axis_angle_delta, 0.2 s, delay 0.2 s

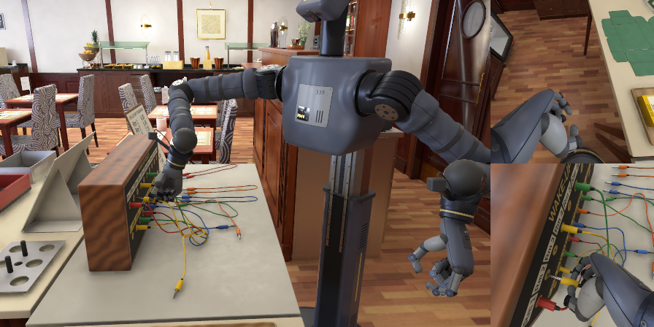R 522 -271 169, 74 17 -65, -45 -59 -67, 2, tips 18 34 106, 20 57 108, 7 45 62, -10 43 55, -22 42 50. L 301 446 189, 26 -50 -82, -31 -85 42, 11, tips 18 -29 107, 18 -66 107, 6 -43 74, -10 -41 66, -21 -39 60. Camera 979 690 635, -62 -72 -31, -76 65 1

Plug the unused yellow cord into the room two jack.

right position: 0.7 -0.6 0.6; rotation: -0.35 -0.44 0.83 0.1; gripper: 0.0; thumb: 0.1 0.7 -0.3; index: 0.1 -0.8 -0.4; middle: 0.0 -0.1 0.1; ring: 0.0 0.1 0.0; little: 0.0 0.0 0.0
left position: 0.0 0.0 0.0; rotation: -0.05 -0.03 1.00 0.1; gripper: 1.1; thumb: 0.0 0.0 0.0; index: 0.0 0.1 0.0; middle: 0.0 0.0 0.0; ring: 0.0 0.0 0.0; little: 0.0 0.0 0.0
